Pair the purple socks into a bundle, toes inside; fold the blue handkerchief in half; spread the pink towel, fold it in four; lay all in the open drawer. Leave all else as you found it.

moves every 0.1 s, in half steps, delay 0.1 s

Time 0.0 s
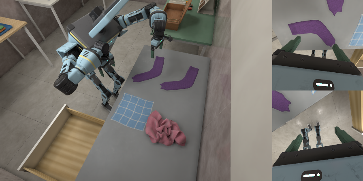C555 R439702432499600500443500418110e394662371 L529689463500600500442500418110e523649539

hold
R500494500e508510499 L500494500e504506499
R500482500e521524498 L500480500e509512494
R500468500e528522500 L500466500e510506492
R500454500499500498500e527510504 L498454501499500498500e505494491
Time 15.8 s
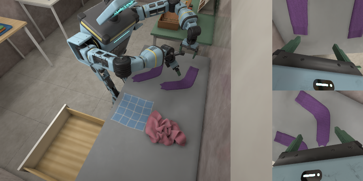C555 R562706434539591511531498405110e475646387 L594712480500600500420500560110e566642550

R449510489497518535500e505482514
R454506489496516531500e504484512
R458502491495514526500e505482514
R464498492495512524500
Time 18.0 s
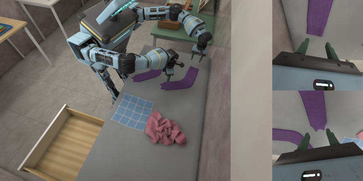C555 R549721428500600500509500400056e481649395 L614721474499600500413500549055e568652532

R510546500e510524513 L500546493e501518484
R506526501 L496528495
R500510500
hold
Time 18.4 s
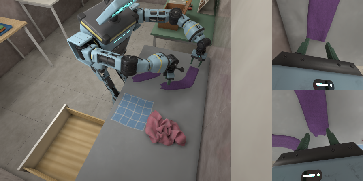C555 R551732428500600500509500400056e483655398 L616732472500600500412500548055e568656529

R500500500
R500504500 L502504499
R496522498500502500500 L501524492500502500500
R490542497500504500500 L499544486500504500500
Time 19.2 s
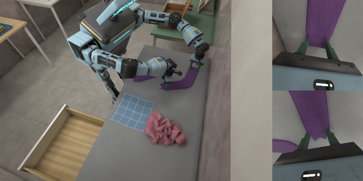C555 R549742427500600500506500400056e483660397 L616742469500600500413500550055e567663524

R500506500 L500506500
R500506500 L500508500
R500508500
R502508499 L498508501
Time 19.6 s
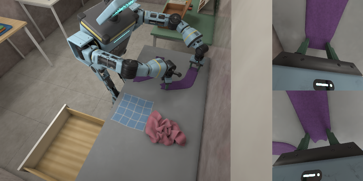C555 R549744427500600500506500400056e483662398 L616744469500600499413500550055e567664523

R503508500
R501506502500500500494 L498508501501500502494
R500506500
R500508500500500500494 L498506501501502502494
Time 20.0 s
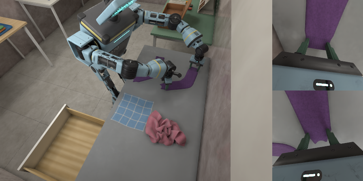C555 R549746427500600500506500400056e483663398 L616744469500600499413500550055e567664523

R500508497500500500494 L498506501501502502494
L500508500500500500494
R499506498500500500494
L501508502503500500494
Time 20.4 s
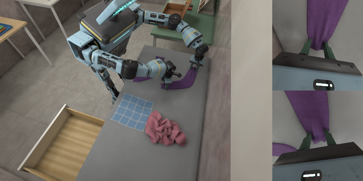C555 R549746427500600500506500400044e483663398 L616744469500600499414500550040e567664523

R500506500498500501494
L498506501501500502494
R499508498500500500494
L500508500500500500494
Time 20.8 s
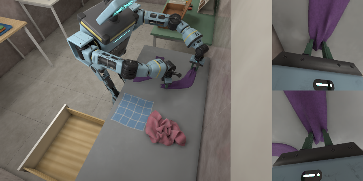C555 R549746427500600500506500400033e483663398 L616744468500600500414500550029e567664523

R500506497500500503494
R500506497500500503500 L500506503501500502494
R500506500500500500494
L500508500500500500494
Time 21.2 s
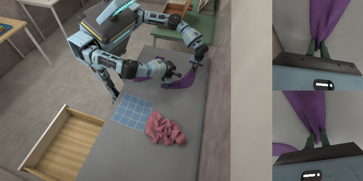C555 R549746427500600500506500400022e483663398 L616744469500600500414500550018e567664523

R500508500500500500494
L500508503501500502496
R500506500498500501497
L500508500500500500497
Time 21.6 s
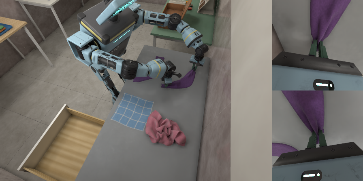C555 R549746427501600500506500400011e483663398 L615744469500600500414500550008e567664523

R499508498501500502497
hold
hold
L500506503501500502497
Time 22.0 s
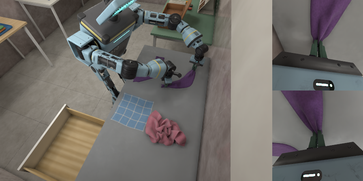C555 R549746427500600500506500400004e483663398 L616744468500600499414501550004e567664523

R500506500
R499506498500500500504
L501506502502500499504
hold
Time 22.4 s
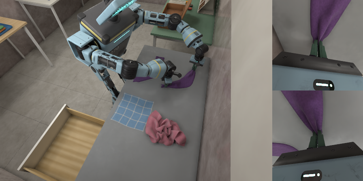C555 R549746427500600500506500400004e483663398 L615744469500600499414500550004e567664523

hold
hold
hold
R499480498 L498482501
R497454500 L497456502
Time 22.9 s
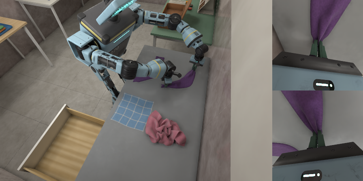C555 R549745427500600500506500400004e483663398 L615744469500600500414500551004e567664523

R496430505500498500500 L488432504500496500500
R488420511498494501500e493446490 L472422506501494502500
R486412518498492501500e492440493 L460414510501492502500
R486410521501490502500e491442494 L451410512500490503500e499438548
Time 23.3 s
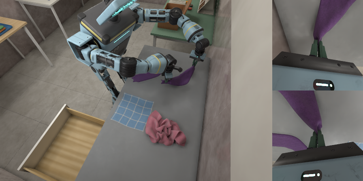C555 R548732428500600500508500400004e482655395 L613731469500600500413500549004e568656529

R484410522501488502500 L448410511500488503500e495438546
R483408520498488501500 L448408511500490500500
R483418520498490501500 L451418512501490502500
R488432517501492502500 L462430509501492502500
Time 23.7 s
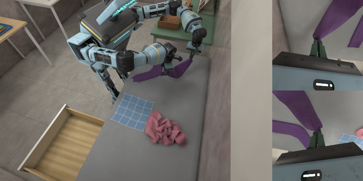C555 R545713432500600499516499401004e479643394 L602711472500600500409500542004e567643540

R493462510501496502500 L478462504
L493488500501498502500
hold
hold
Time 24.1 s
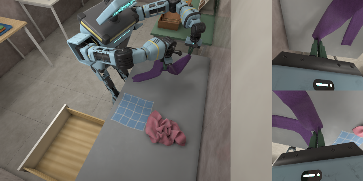C555 R543703435499600500520500402004e478638394 L596702473500600501408499538004e566639543

hold
hold
B495504505
B486511514
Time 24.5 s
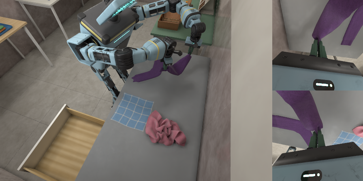C555 R543703435499600500520500402004e478638394 L596702473500600501408499538004e566639543

B476519524
L498498511497500500500 B467525531
B463527536
B463527536
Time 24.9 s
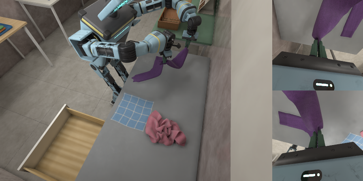C555 R544703457499600500527500404004e481638408 L594702499500600500405499531004e560639563

L498500497 B469524531
B477518522
B488509512
hold
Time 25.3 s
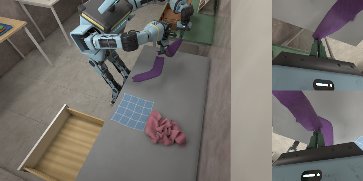C555 R542703482500600499535499406004e484638429 L588702528500600500403500523004e548639591

hold
hold
hold
hold
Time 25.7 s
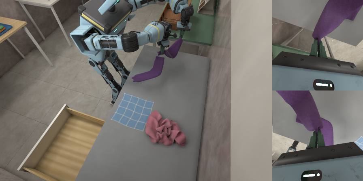C555 R542703480499600500535500406004e484638430 L588702527500600501403499523004e547639592

hold
hold
hold
hold
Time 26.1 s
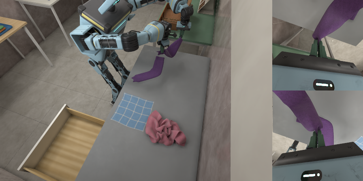C555 R542703481499600500535500406004e484638430 L588702527500600500403500523004e547639592

hold
hold
hold
hold
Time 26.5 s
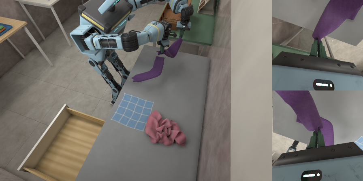C555 R542703481499600500535500406004e484638430 L588702527500600500403500523004e547639592

hold
hold
hold
hold
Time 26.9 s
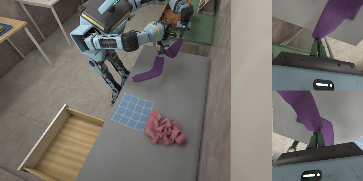C555 R542703481499600500535500406004e484638430 L588702527500600500403500523004e547639592

hold
hold
hold
R481504472 L480504474
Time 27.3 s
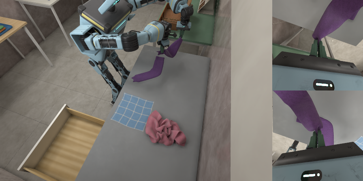C555 R542703481499600500535500406004e484638430 L588702527500600500403500523004e547639592

R461506444 L458506445
R448508423502502499500 L443508426500502500500
R445510416e446492420 L440508421e506490452
R442510415e442492424 L440510421e505490445
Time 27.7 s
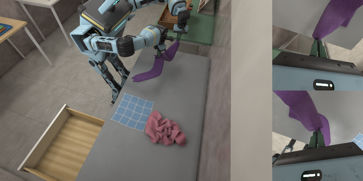C555 R535704471500600500535500406004e479638419 L581703518500600500403500524004e548639587

R444508419e439496428 L440510421e502496440
R443510417498502501500e435502432 L438512422500502500500e502494440
R442512415e429504434 L437512420
R444514419500502500500e431508442 L438514422
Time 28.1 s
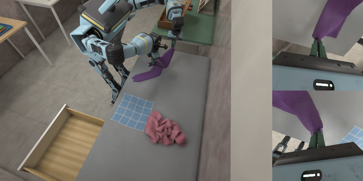C555 R521707450500600500534500406004e465637403 L566706499500600500403500525004e549637574

R446524427e435516449 L441522431
R456542455e454522463 L454540459498502501500
R469554485e479522482 L467554488
R473562510e499526494 L476562515
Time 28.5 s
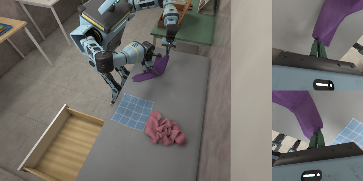C555 R510714437500600500533500406004e451640392 L555712486500600500403500526004e548638562

R471560522e503524496 L477560530
R463554529 L474554541
R459544529 L471544544
R456544528 L473544548
